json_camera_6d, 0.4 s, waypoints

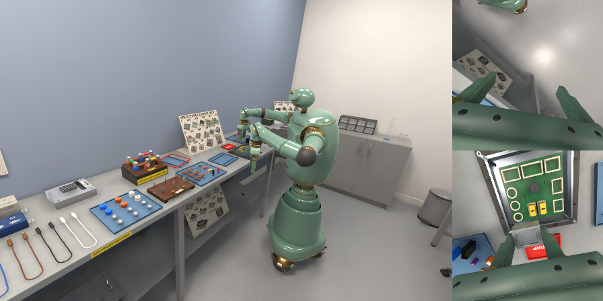R 127 -98 1706, -8 92 38, -59 27 -77, 46. L 148 87 1181, -7 93 37, -7 36 -93, 110. Base. Camera 627, 7 -93 -37
{"right": {"position": [0.127, -0.098, 1.706], "rotation": [0.807, 0.288, -0.516, -0.585, 0.265, -0.766], "gripper": 0.046}, "left": {"position": [0.148, 0.087, 1.181], "rotation": [0.995, 0.091, -0.037, -0.068, 0.363, -0.929], "gripper": 0.110}, "base": [0.000, 0.000, 0.000]}

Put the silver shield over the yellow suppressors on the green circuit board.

{"right": {"position": [0.131, -0.064, 1.678], "rotation": [0.791, 0.291, -0.538, -0.606, 0.253, -0.754], "gripper": 0.036}, "left": {"position": [0.148, 0.087, 1.181], "rotation": [0.995, 0.091, -0.037, -0.068, 0.363, -0.929], "gripper": 0.110}, "base": [0.000, 0.000, 0.000]}
